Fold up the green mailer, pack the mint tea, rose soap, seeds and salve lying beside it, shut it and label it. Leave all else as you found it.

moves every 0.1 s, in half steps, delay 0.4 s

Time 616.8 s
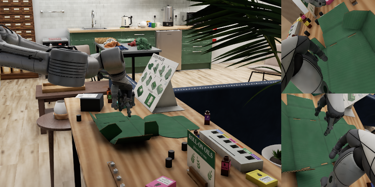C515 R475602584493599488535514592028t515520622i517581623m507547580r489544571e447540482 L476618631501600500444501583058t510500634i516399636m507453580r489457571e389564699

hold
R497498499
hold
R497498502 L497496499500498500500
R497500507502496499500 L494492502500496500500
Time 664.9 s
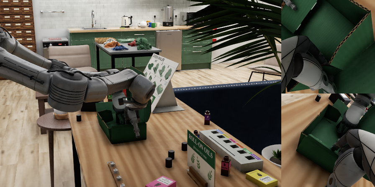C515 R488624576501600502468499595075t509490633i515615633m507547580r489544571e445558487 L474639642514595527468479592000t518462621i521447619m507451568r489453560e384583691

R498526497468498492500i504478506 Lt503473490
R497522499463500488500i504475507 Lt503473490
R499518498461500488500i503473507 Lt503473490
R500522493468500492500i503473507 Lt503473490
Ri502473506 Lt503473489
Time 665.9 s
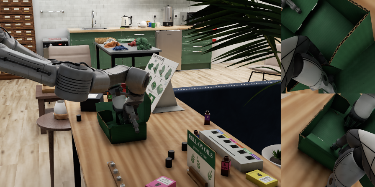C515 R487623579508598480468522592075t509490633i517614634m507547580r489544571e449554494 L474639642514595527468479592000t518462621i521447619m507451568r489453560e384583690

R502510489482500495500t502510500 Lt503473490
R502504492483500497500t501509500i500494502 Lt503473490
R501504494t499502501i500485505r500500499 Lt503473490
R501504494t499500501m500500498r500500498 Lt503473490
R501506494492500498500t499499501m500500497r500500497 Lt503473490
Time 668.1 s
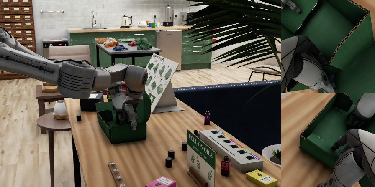C515 R487622579510596474468528591054t512511634i515615632m507547575r489544567e450552496 L474639642514595527468479592000t518462621i521447619m507451568r489453560e384583691

R504532485486502497500t499500500 Lt503473489
R506536484483502497500t499500500 Lt503473489
R505540482t499500500 Lt503473489
R505542482482502498500t499500500 L498528504t503473490
R507540481481502496500t499501500 L501524502t503473490
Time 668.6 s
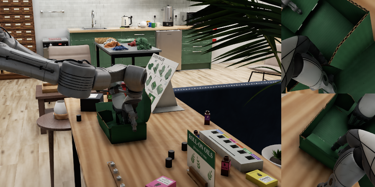C515 R487623579512595472469531590053t512511634i515613632m507547575r489544567e450552498 L474639642514595527468479592000t518462621i521447619m507451568r489453560e384583690

Rt499501500i502480505 L504520502t503473489
Rt499500500 L504518502t503473489
Rt499500500 L504518502t503473489
Rt499500500 L504518502t503473489
Rt499500500 Lt503473489
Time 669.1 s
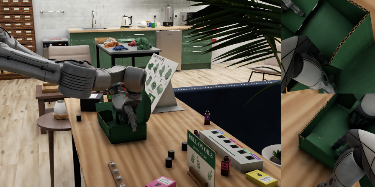C515 R487624580513595470469533589054t512511634i514616631m507547575r489544567e450553499 L474639642514595527468479592000t518462621i521447620m507451568r489453560e385583690

Rt499500500 Lt503473489
Rt499500500 Lt503473489
Rt499500500 Lt503473489
Rt499501500 Lt503473489
Rt499501500 Lt503473489
Rt499500500 Lt503473489
Rt499500500 Lt503473489
Rt499500500 Lt503473489
Rt499500500 Lt503473489
Rt499500500 Lt503473489
Rt499500500 Lt503473489
Rt499500500 Lt503473489
Rt499501499 Lt503473489
Rt499501499 Lt503473489
Rt499500500 Lt503473489
Rt499500500 Lt503473489
Rt499500500 Lt503473489
Rt499500500 Lt503473489
Rt499500500 Lt503473489
Rt499500500 Lt503473489
Rt499500500 Lt503473489
Rt499500500 Lt503473489
Rt499500500 Lt503473489
Rt499500500 Lt503473489
R506530477484502498500t499500500 Lt503473489
R506520477494502502500t498495501i502484505m500500501r500499501e501496497 Lt503473489
R505510479502502503500t497486500i502491504m500500503r500499503 Lt503473489
R505500482508502504500t497481498i502495503m500500504r500499504 Lt503473489
R504492488514502507500t498485498 Lt503473489
R502492492521500510500i503492503m500500502 Lt503473489
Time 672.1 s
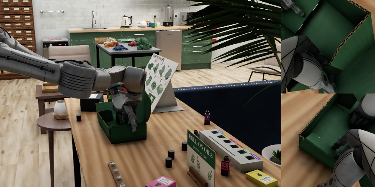C515 R487624580512595471468532589055t512511634i514616631m507547576r489544567e450553498 L474639642514595526468479592000t518462622i521447620m507451568r489453560e385583690

R498496494527502511500i502492503 Lt503473489
R497498495522512507500i501494502 Lt503473489
R493498497511524502500 Lt503473489
R488498501503532501500 Lt503473489
R487498502498534501500 Lt503473489
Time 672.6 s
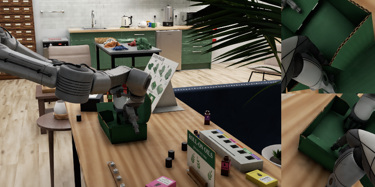C515 R487623578504599488467513594074t509490633i517613634m507547580r489543571e447556490 L475639641514595527468479592000t518461622i521447620m507451568r489453560e385583690

R485500503496536501500i500499500 Lt503473489
R485500503496538501500 Lt503473489
R486498504496536501500i499499500 Lt503473489
R487498506494536499500i499498500 Lt503473489
R487498509494536499500i499497501 Lt503473489
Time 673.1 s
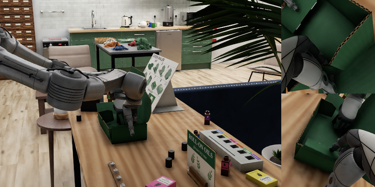C515 R484622578500600494492506600073t509490633i517610635m507547580r489543571e444556483 L475639641514595527468479592000t518461622i521447620m507451568r489453560e385583690

R487498509494536502500i499496501e498508501 Lt503473489
R488498508494538502500i499495501 Lt503473489
R489500509496538501500 Lt503473489
R489502512498536501500i499495501 Lt503473489
R490502514500536500500 Lt503473489
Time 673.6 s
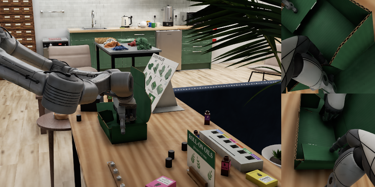C515 R480622580497599489527511596072t509490633i517608635m507547580r489543571e442558481 L475639641514595527468479592000t518461622i521447620m507451568r489453560e385583690

R493502514499538498500i500496501 Lt503473489
R491502516499538498500i500497501 Lt503473489
R491502516502536499500 Lt503473489
R493504514502536499500 Lt503473489
R494506516502536496500 Lt503473489
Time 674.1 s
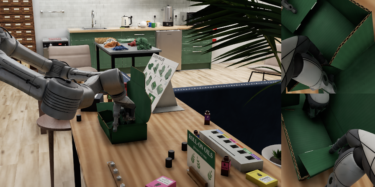C515 R478621583492599490559513580069t509490633i517603636m507547580r489543571e441565483 L475639641514595527468479592000t518461622i521447620m507451568r489453560e385583690

R497508517507534493500i499501499 Lt503473489
R498508518511534491500i499502499 Lt503473489
R497512521511534491500t501505502i499503499 Lt503473489
R499514520511534491500t501508503 Lt503473489
R500512517511532491500t501506502 Lt503473489
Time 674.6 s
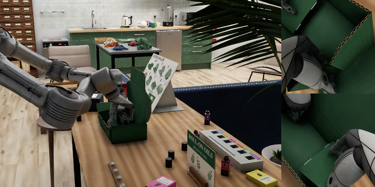C515 R476622587492600495583509555070t508488632i517601637m507547580r489543571e439574488 L475639641514595527468479592000t518461622i521447620m507451568r489453560e385583690

R501510504507522493500t501506502e489522512 Lt503473489
R504506492 Lt503473489
R509506484i499499500 Lt503473489
R508506483t501506502 Lt503473489
R505506487 Lt503473489
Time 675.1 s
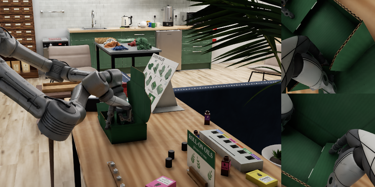C515 R476624591501600507596497528072t508487632i517603636m507547580r489543571e435584493 L475639641514595527468479592000t518461622i521447620m507451568r489453560e385583690

Ri498497501 Lt503473489
Lt503473489
Ri497497500 Lt503473489
Lt503473489
R506504491i497498500 Lt503473489
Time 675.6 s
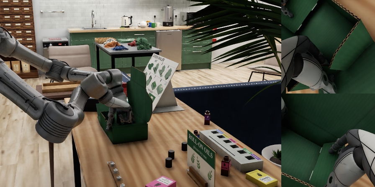C515 R477624589502600508596496527069t509490633i518604636m507547580r489543571e434584491 L475639641514595527468479592000t518461622i521447620m507451568r489453560e385583690

R511504488498498504500 Lt503473489
R512504485494488506500 Lt503473489
R509500484492478506500 Lt503473489
R507498481490472507500t500502501 Lt503473489
R507496478488468508500i497500499 Lt503473489
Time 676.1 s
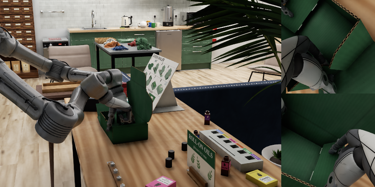C515 R478624588501600508596496527068t509491633i517603636m507547580r489543571e434583490 L475639641514595527468479592000t518461622i521447620m507451568r489453560e385583690

R507496478487466509500t500501500 Lt503473489
R507496481488464508500 Lt503473489
R507496481492464506500t500497499 Lt503473489
R507498481495464503500i497496501 Lt503473489
R508500483497464502500i498494501 Lt503473489
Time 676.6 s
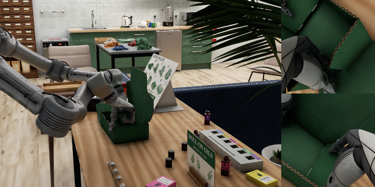C515 R479623584495600499587505549067t509493634i517605636m507547580r489543571e438574485 L475639641514595527468479592000t518461622i521447620m507451568r489453560e385583690

R508500483498464504500i498492502 Lt503473489
R508500483498464504500t500499500 Lt503473489
R508502483498464501500i499491502 Lt503473489
R506502484498462501500i500489502 Lt503473489
R507502486501462502500e511466498 Lt503473489
